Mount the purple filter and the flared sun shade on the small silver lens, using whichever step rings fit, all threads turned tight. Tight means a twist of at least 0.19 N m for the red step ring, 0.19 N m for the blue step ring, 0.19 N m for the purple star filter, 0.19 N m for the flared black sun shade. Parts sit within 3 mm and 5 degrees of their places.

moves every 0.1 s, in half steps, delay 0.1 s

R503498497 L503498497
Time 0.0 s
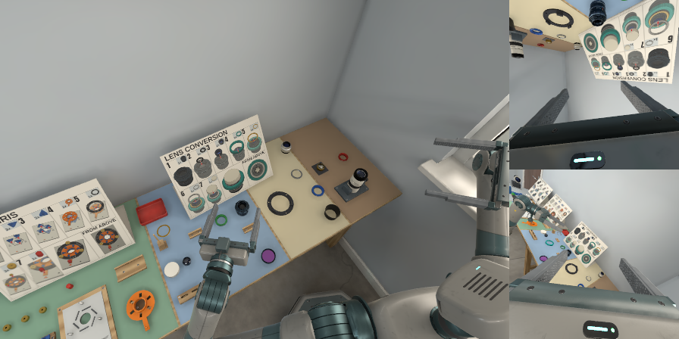C555 R613631345414531541528462588128e699666373 L488687340517517597402514515128e464751240

B498505500
B493516500
L499498496 B487531500
B482543501
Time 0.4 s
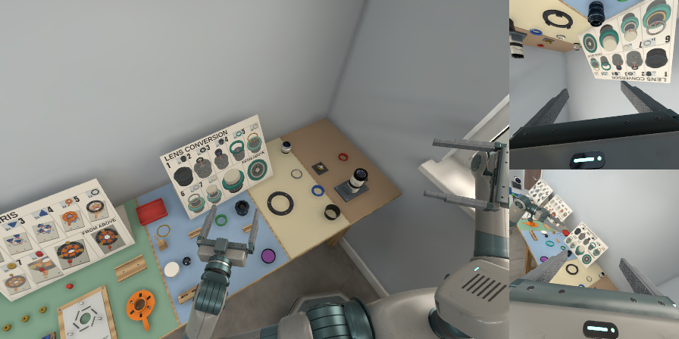C555 R610631343414531541528463588128e697666372 L486686338517518597402514515128e461751239

B480549501
B481547501
B485538501
B490524501
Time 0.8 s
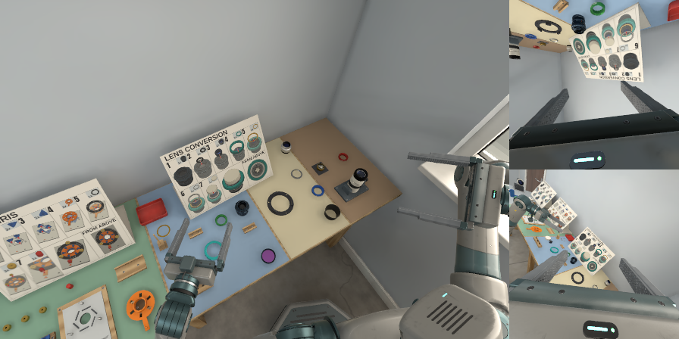C555 R589631331414531541528462588128e678666362 L464687326517517597402515515128e443751228

B497511502
R514500503 B503510511
B509520527
B513535543
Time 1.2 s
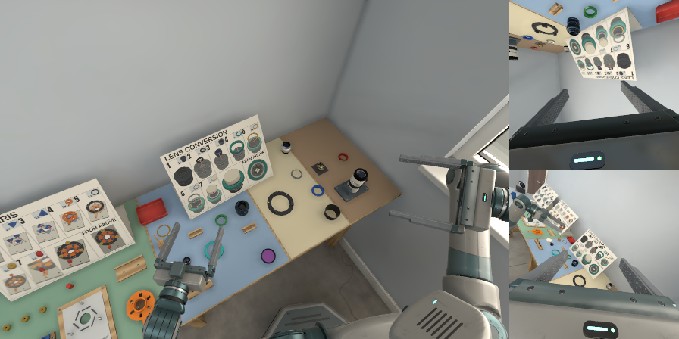C555 R584631331413530539527463589128e670667360 L459686322515518597402513513128e436750223

B517547556
B519555565
B519558570
B518556569
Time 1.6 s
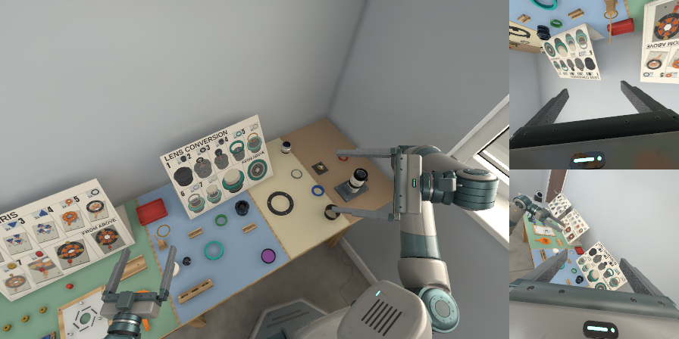C555 R543631332408531523510462592128e630666375 L422687303498518598401514495128e421751204

B517551563
B515542552
B511530538
B506516522
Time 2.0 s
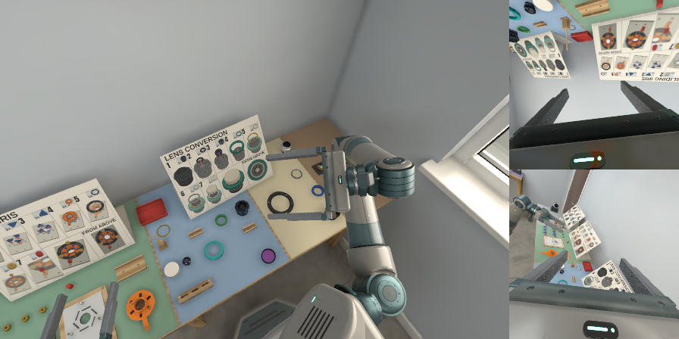C555 R505631326405531507494462592128e581666384 L391687277481517597403515479128e406751177

hold
hold
hold
hold
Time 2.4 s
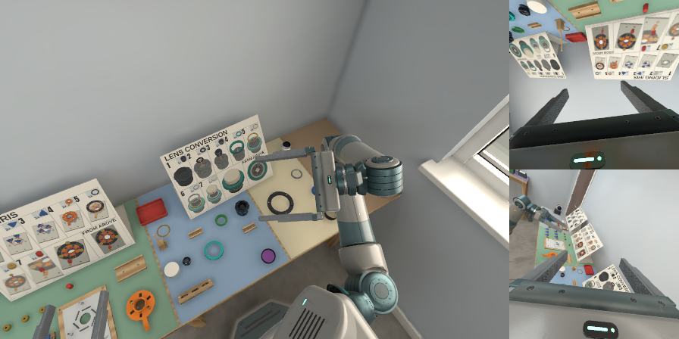C555 R503631325405531505493462592128e571666385 L390686273479517596404514476128e404751171

hold
L499500498
hold
hold
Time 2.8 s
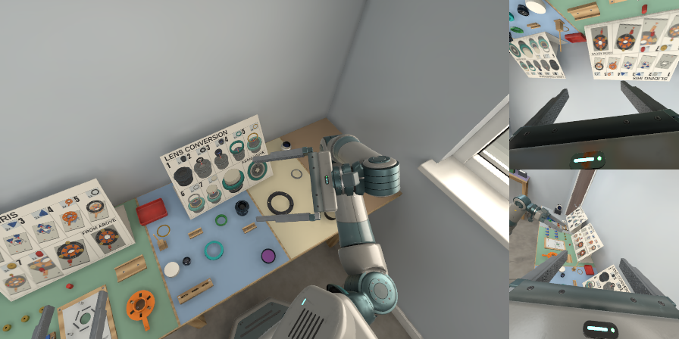C555 R501631325405531505492462592128e571666384 L388687273479517596404514476128e404751171

R504498499 L504496499
R502492499e498496501 L502492499e500492500
R502484499e498488501 L502482499e500484500
R504474499e500478500 L502472499e500474500
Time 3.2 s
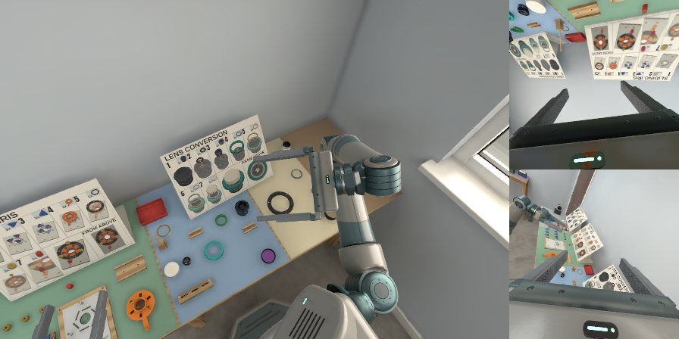C555 R502631325405531505492462592128e571666384 L389686273479517596404514476128e404751172

R504466499e500470500 L504464499e500466500
R504456499e500460500 L504456499e500458500
R504448499e500452500 L504446499e498448501
R504440499e500444500 L504438499e496440500
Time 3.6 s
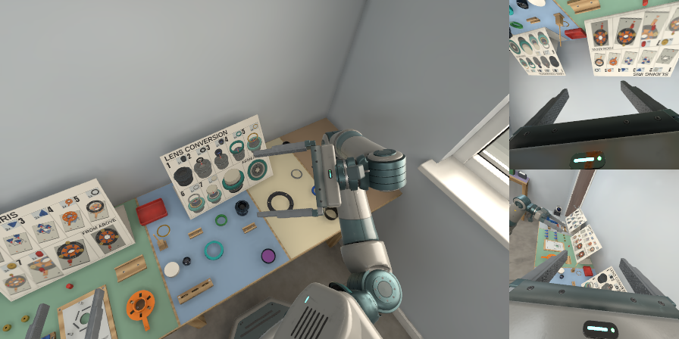C555 R502625325405531505492462592128e571661384 L389680273479517596404514476128e404746171

R504432499e499440498 L504430499e491432499
R504436500e499442498 L504436499e494438500
R504440499e497446499 L502440499e496440500
R504444499e498450501 L502444499e498446501
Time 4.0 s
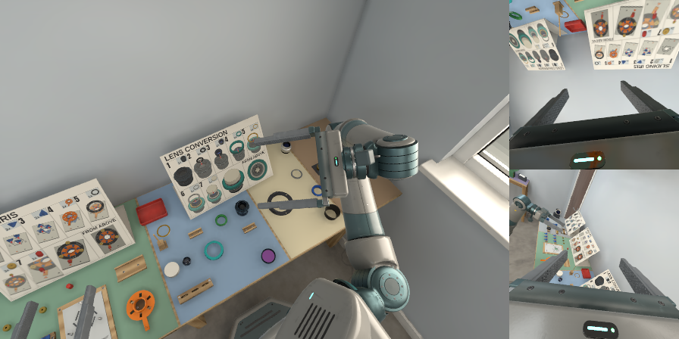C555 R502614325405531505492462592128e571650384 L389669273479517596404514476128e403735171

R504448499e498452501 L503446501e500450500
R504448499e501452502 L504446499e501450502
R504446499e501450502 L504446499e500448500
R504446500e500452500 L504446499e500448500
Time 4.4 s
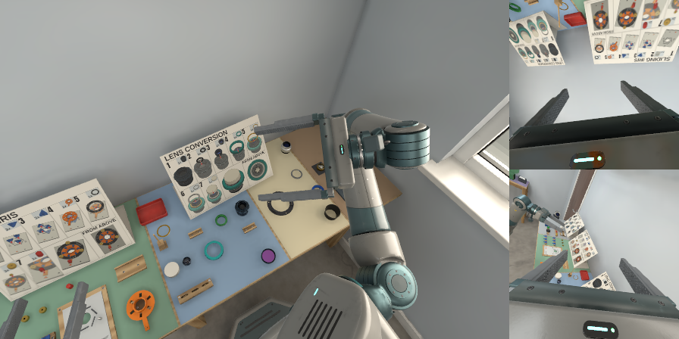C555 R502605325405531505492462592128e571641384 L388660273479517596404514476128e403726171

R504448500e498452501 L504448499e500450500
R504450499e498454501 L504448499e501450502
R504448499e500450500 L504446499e500448500
R504446499e500450500 L504446500e500446500
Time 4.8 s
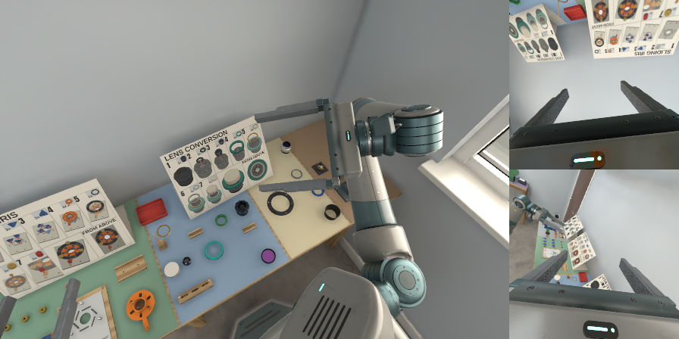C555 R502596325405531505492462592128e571633384 L389652273479517596404514476128e403717171

R504446499e500450500 L504446499e500448500
R504448499e500452500 L504446499e500450500
R504450499e500454500 L504448499e500450500
R504450500e500454500 L504448499e500450500
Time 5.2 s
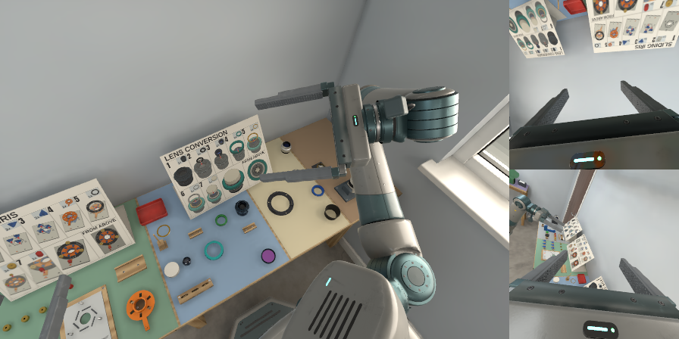C555 R501587325405531505492462592128e571624384 L389643273479517596404514476128e403708171

R506450500e498454501 L504448499e500450500
R506446500e498450501 L504444499e498446501
R506446498e498450501 L504446499e500448500
R504444499e500450500 L504444499e498446501
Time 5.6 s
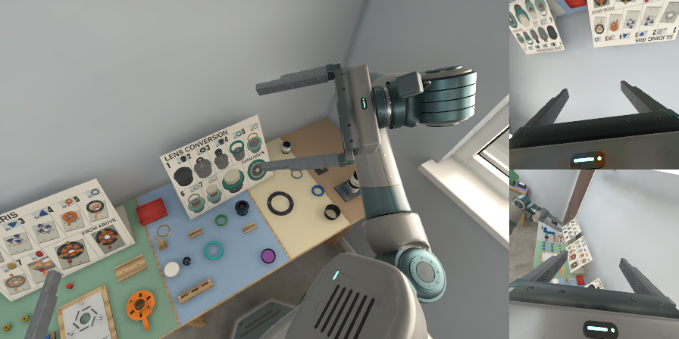C555 R502579325405531505492462592128e571615384 L389634273479517596404514476128e403700171

R504448499e500452500 L504448499e500450500
R504448499e500452500 L503446501e498448501
R504448499e500452500 L503446501e498448501
R504450499e498454501 L504448500e501450502
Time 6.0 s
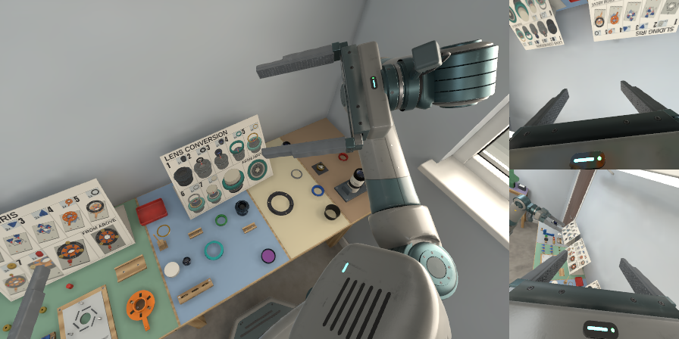C555 R502570325405531505492462592128e571606384 L388625273479517596404514476128e403691171

R504448499e498452501 L504446499e502450499
R504446499e498450501 L504446499e502448499
R504444499e500448500 L504442499e500444500
R506444498e500448500 L504444499e500446500
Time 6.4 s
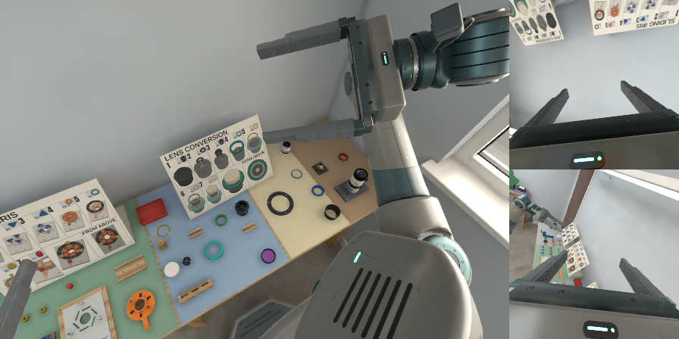C555 R501561325405531505492462592128e571598384 L388617273479517596404514476128e403682171

R506444498e500450500 L504444499e498446501
R506448500e500452500 L504448499e500450500
R504450500e499456503 L504450499e503452501
R504456500e499460503 L504456499e507458502
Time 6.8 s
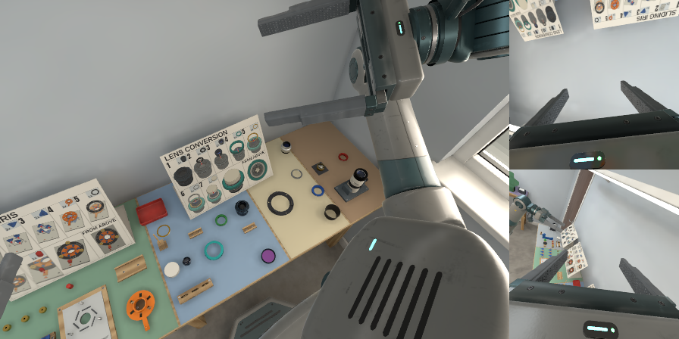C555 R502552325405531505492462592128e571589384 L388608273479517596404514476128e403673171

R504464499e499466503 L504464499e509466501
R504474499e501476502 L504472499e506474500
R504484499 L504482499
hold
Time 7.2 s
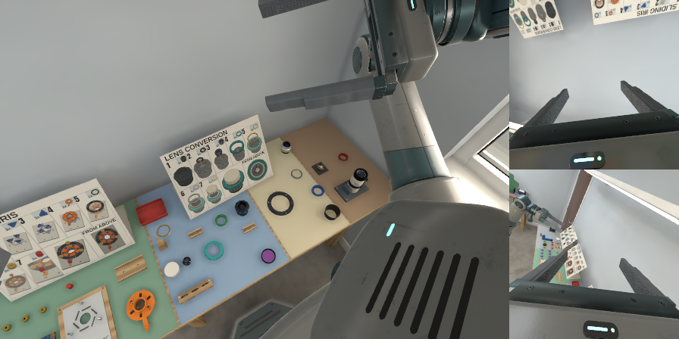C555 R501547325405531505492462592128e571582384 L388602273479517596404514476128e404667172

hold
hold
R511526517497504497500e543524511 L512516508509512479487
R519556538493506494494e569554518 L517538517516526459466
R530592564488510492500e586594522 L526566528523544433500
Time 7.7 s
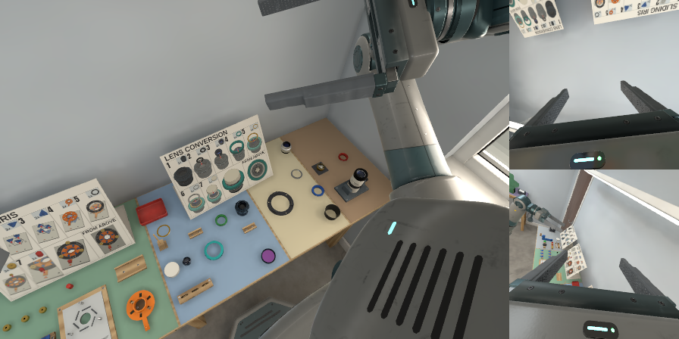C555 R501547326405531505493463592128e572582385 L389602273481517597404517478126e405667172

R534612579486512491492 L536580535523556416484
R535628589485516489500 L546592544518560398500
R534634592484518487495 L557596546506560390493
R536638591483518485500 L571596549491558385500
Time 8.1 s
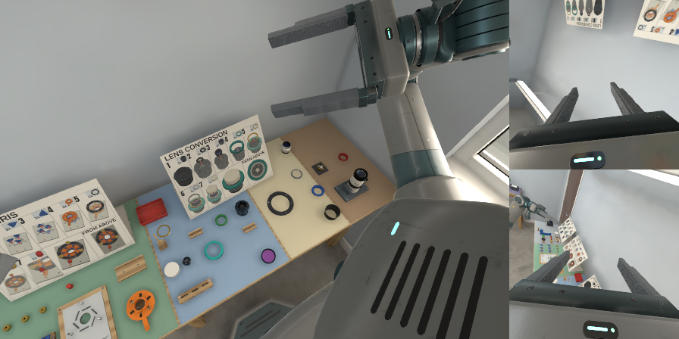C555 R506565338407536509497470595119e587600388 L394615279515506599420559509080e416682178

R538638590483518485497 L583596551478554384497
R541638591486520486500e587646465 L590596555465552385500e529526508
R541638593486520486496 L596596557456550388500
R539640594486522486500 L601596559447550392500
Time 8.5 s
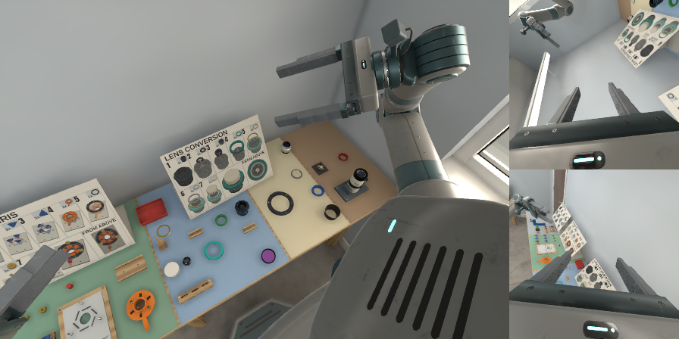C555 R512588354412545514506479598111e602625385 L406632288546492588481596518070e423689181

R537640593486522486495 L603596560440550397500
R537638593488522485500 L604596562435552401500e489498515
R537638593488522485496 L605596559430554405500e481500527
R537638593489524487500 L605596559423556410500e471500542
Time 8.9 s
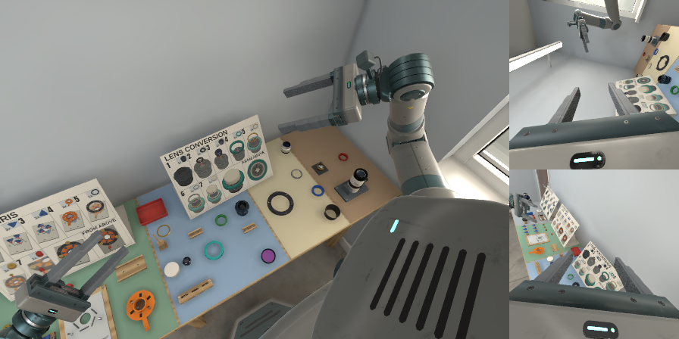C555 R518612370417553520516487598102e617647375 L423649299564484575543588482070e424691182

R537640593489524487496 L603596560419558416500e468500554
R537638593489524487500 L602594561415558422500e466502567
R538638595489524487496 L597588556416556430500e470506576
R538638595489524489500 L583576547426548443500
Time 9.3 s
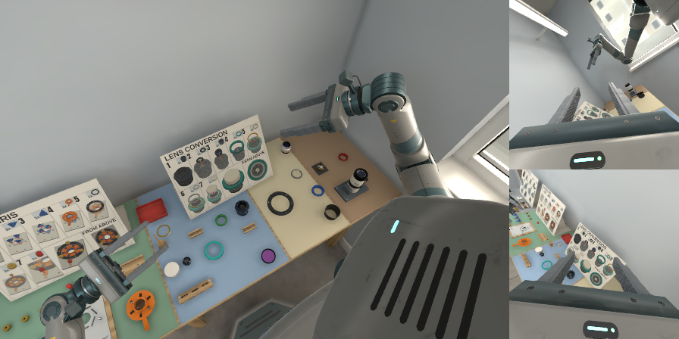C555 R524636386425560526528493596094e628661362 L441665309577477560564538433070e420691191

R538638595489526489496 L564558537443538458500
R537636593491526488500e511550451 L539534521465524477500
R536634591492526490496e502546456 L518516508
R536636591492524490500e495544461
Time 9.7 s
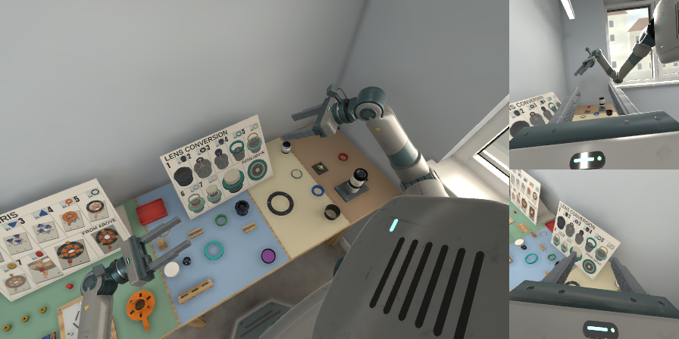C555 R530660403433567532540497591086e633670352 L453676317583473549548492413070e418693201

R536636591492526490496e489540468 L501500497498500501500
R535636594492526490500e482536475
R535636594493526492496e474534482
R535634594494526491500e467532487
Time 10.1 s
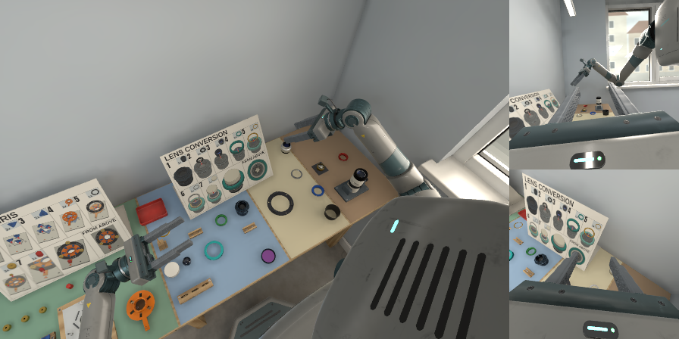C555 R536684419442572537553499585078e632677346 L454677317584474548547490412070e417693202

R535634594494526491497
R532632591495526493500
R530630587495524493500
R523630575496520495500
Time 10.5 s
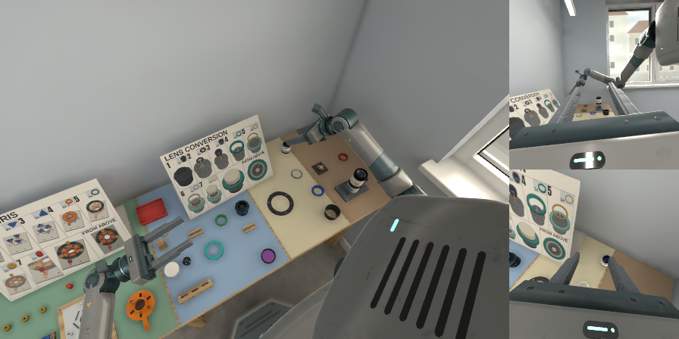C555 R543707435451577541564500577071e627682344 L454677317584474548547490412070e417693202

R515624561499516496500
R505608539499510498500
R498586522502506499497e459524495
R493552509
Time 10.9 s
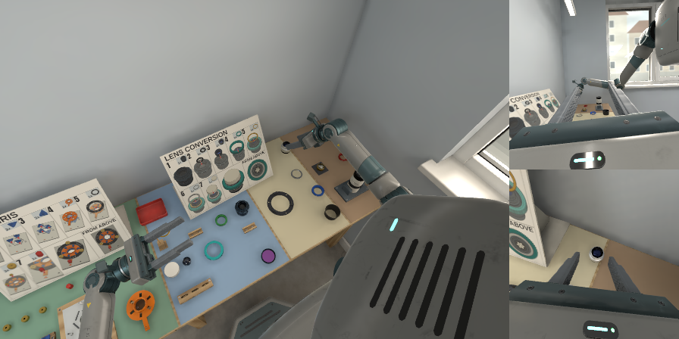C555 R546730446457579543571501570071e620686344 L453677317584474548547490412070e417693202

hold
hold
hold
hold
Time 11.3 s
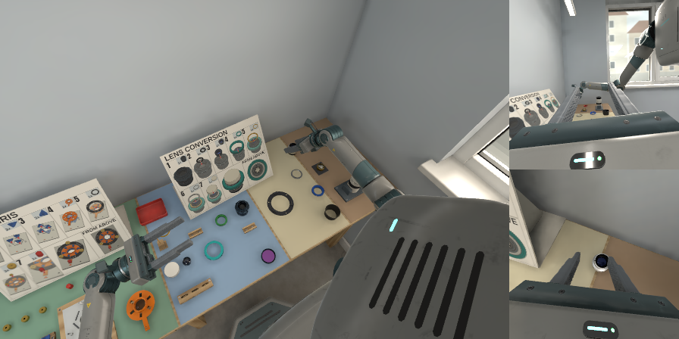C555 R546736447457579544572500570068e617688343 L453677317584474548547490412070e417693202

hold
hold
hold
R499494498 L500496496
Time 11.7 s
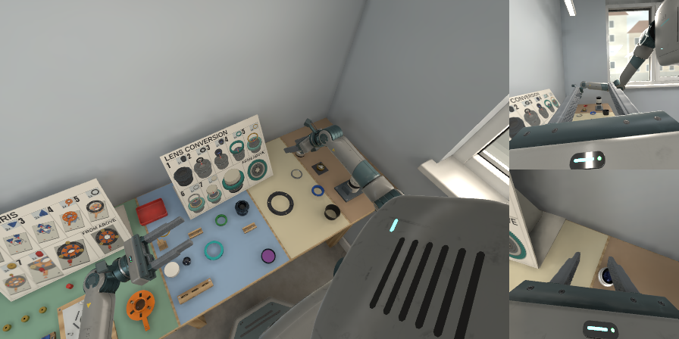C555 R546736447457579545572500569068e617688343 L453677317584474548547490412070e417693202

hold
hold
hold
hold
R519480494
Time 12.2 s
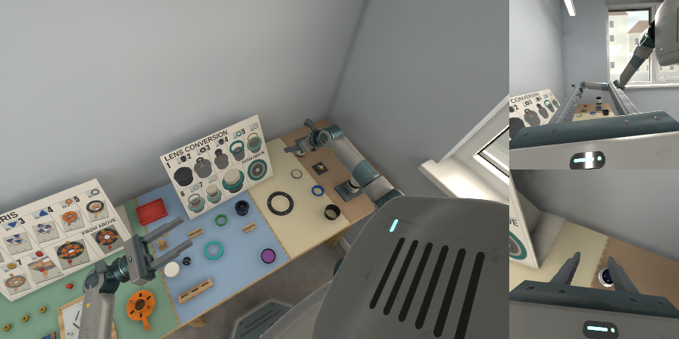C555 R545736447457579545572500569068e616688343 L453677317584474548547490412070e417692201

R541468490
R579468482
R603486477 L503498497
R597510479
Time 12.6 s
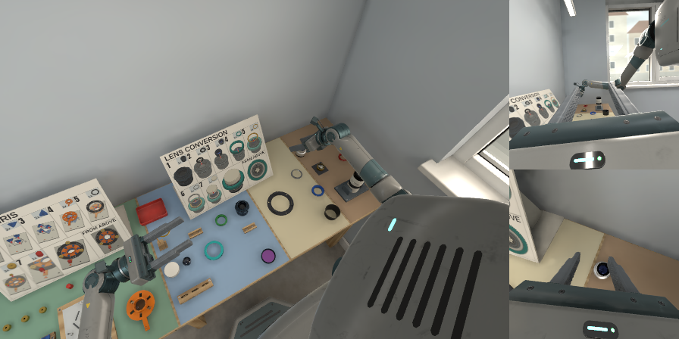C555 R553732445457579545572500569068e622686342 L453677317584474548547490412070e417692201

R569526485
R535526490
hold
R504502499
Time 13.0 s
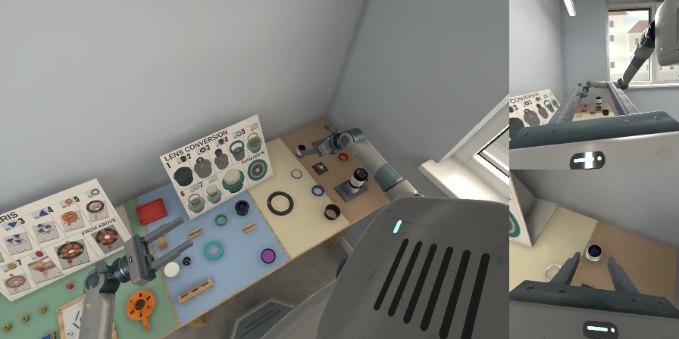C555 R565736443457578545572500569068e632685337 L454677317584474548547490412070e417692201

hold
hold
hold
hold
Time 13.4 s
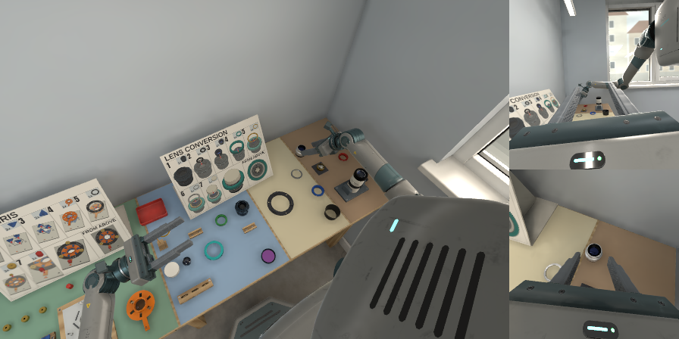C555 R565736443457579545572500569068e632684337 L454677317584474548547490412070e417693201

R490518506
R480536514
R472548522
R473546524e447516519
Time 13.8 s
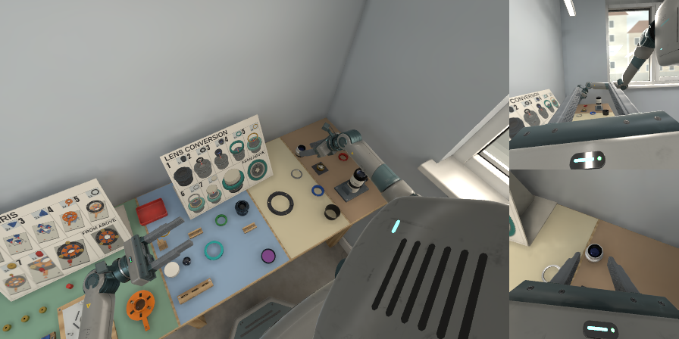C555 R563740445457579544572500569068e630685337 L454677317584474548547490412070e417693201

R476542520e449514518
R480536519
R485522512
hold
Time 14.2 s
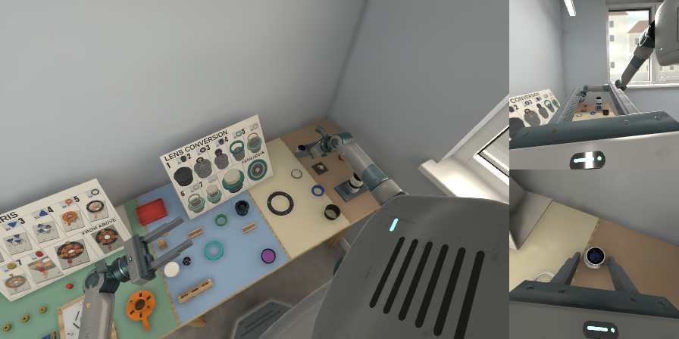C555 R559747449457579544572500570068e622687340 L454677317584474548547490412070e417692201

hold
R501498497500500500473
hold
hold
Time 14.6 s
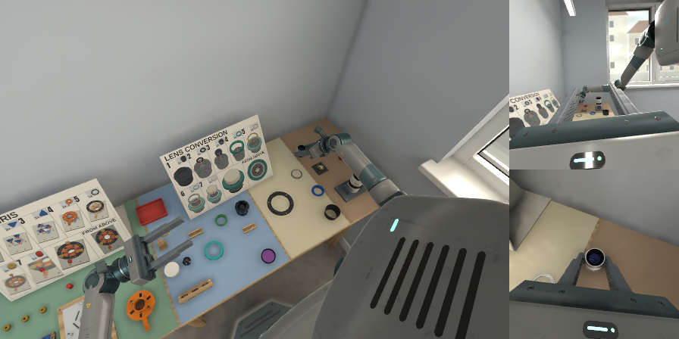C555 R558748449457579545572500569051e620688341 L454677317584474548547490412070e417692201

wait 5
R501500497
hold
hold
R510470487
R519438477
R526394464500496500500
R522370446501490497500
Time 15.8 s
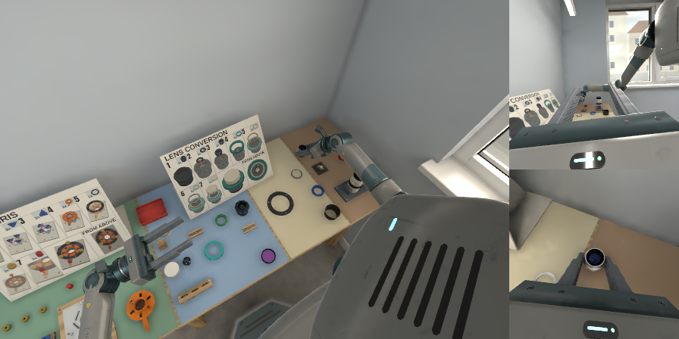C555 R560745448457579544572500569051e623687340 L453677317584474548547490412070e417692201

R495370422503470492500e570458498
R460384400505448485500e557456508
R426408383506426483500e536458520
R404426372507412484500
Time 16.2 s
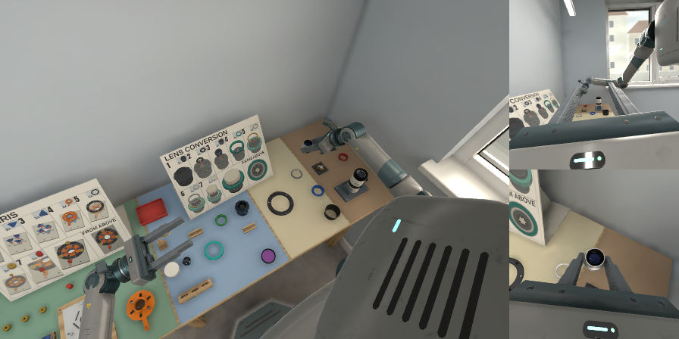C555 R560724437455580540562496578051e636681338 L454677317584474548547490412070e417692201

R391440367507402491500
R390444363507398495500
R390442363506394504500e465480548
R389440361503390512500e446492549
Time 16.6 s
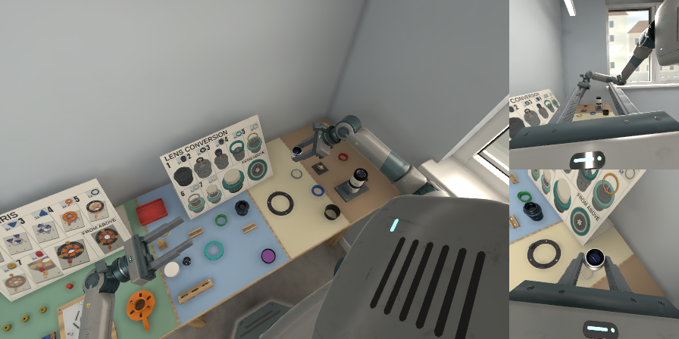C555 R543714415446583517513488598051e638674344 L453677317584474548547490412070e417692202

R388438359500388522500e429504548
R390436359499386530500e413510547
R392434358499388541500e402520541
R393432360498392550500e388526533
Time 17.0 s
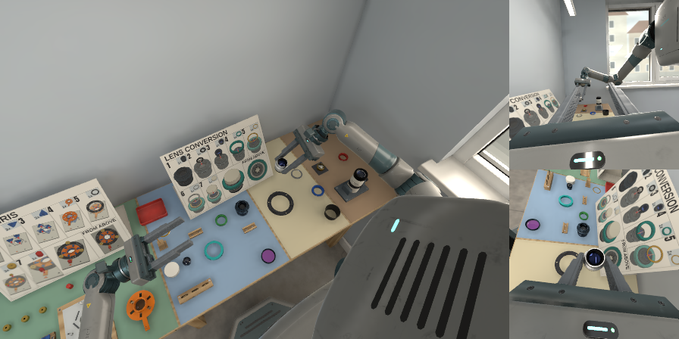C555 R524704392439577481453485587051e628674352 L454677317584474548547490412070e417692201

R395430359498398559500e378534523
R396428363498404565500e368538514
R397430364498412572500
R399432366500420575500
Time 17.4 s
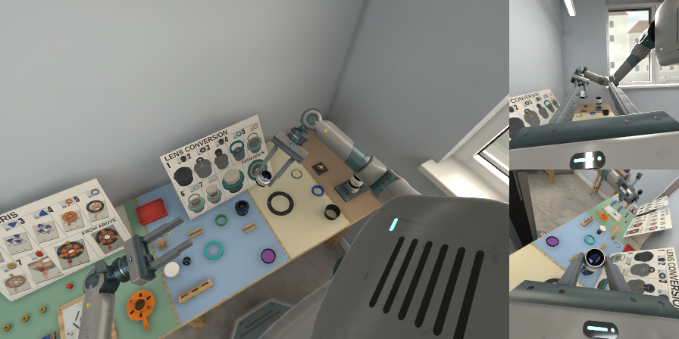C555 R506694369442558443419464546051e609679356 L454677317584474548547490412070e417692201

R400432367500430577500
R402432371501438579500e377526484
R402434373502446581500e382522478 L504498500
R403436379502454581500 L505498502
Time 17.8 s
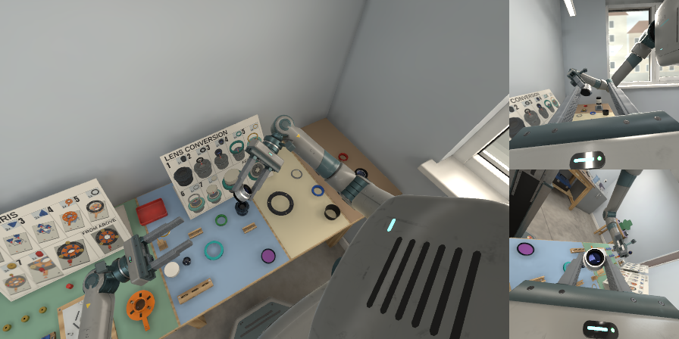C555 R489683347452534419431429511051e587686354 L453677317584474548547490412070e417693201

R404450388502466570500
R406466399502476555500
R415488422501486534500
R430502444500494517500
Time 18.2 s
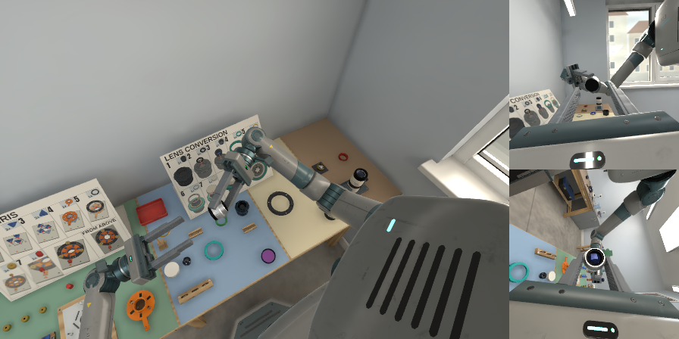C555 R472674327462517409465406497051e567690348 L454677317584474548547490412070e417693202

R455506468
R480502487501502502500
hold
R504498499
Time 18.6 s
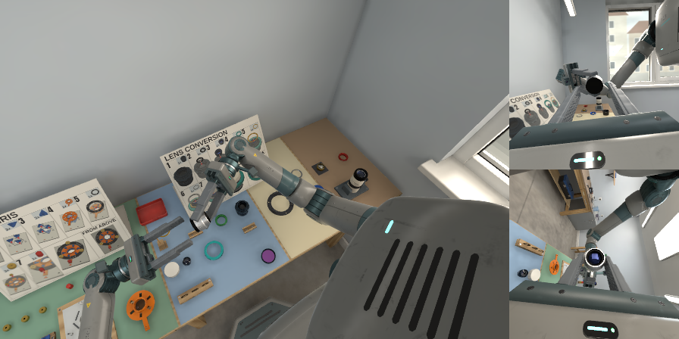C555 R462674320463514408472404496051e559690344 L453677317584474548547490412070e417693202

hold
hold
hold
hold
R506498500 L506498500
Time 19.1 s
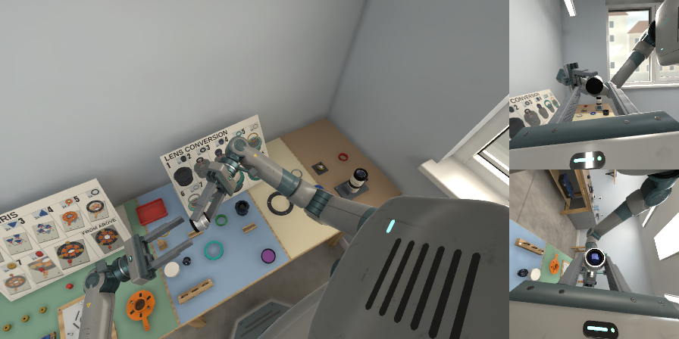C555 R462675320463514408472404496051e559691344 L454677317584474548547490412070e417693202

hold
hold
hold
hold
L518496508
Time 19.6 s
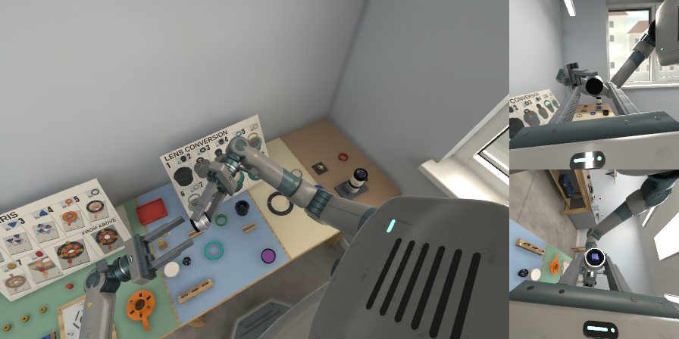C555 R462675320463514408472404496051e559691344 L454677317584474548547490412070e417693202

L534492516
L548488524
L551486525
L546484525
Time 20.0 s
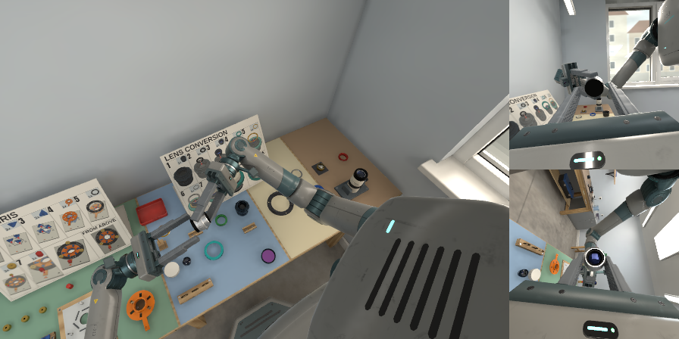C555 R462675320463514408472404496051e559691344 L459676320584474548547490412070e418694203

L540486521
L527490513
hold
L507498502
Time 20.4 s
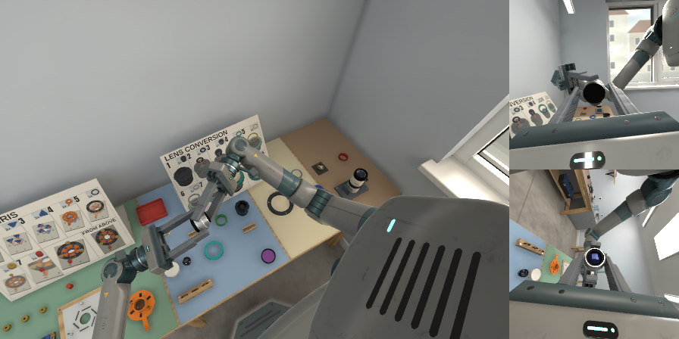C555 R462675320463514408472404496051e559691344 L465674323584474548547490412070e420695207

L504498499500500500470
hold
L504498499
hold
